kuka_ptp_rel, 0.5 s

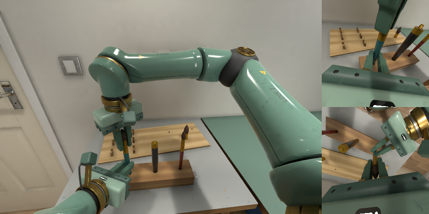R joints 134 36 -103 105 -102 107 -154, 499 -151 988, 2 0 -100, -10 99 0, 16. L joints 77 16 -81 116 32 -58 -112, 496 -149 903, 51 -79 -35, -84 -54 1, 14. Torso joints 193. Base. Head -38 27. Camera 206 -56 1255, 70 -55 -46, -61 -79 0

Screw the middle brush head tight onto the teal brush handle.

R: PTP_REL {A1 -2.71, A2 0.60, A3 3.41, A4 -0.06, A5 -2.74, A6 2.85, A7 55.27}
R: GRIP(9.9)
L: GRIP(0.5)
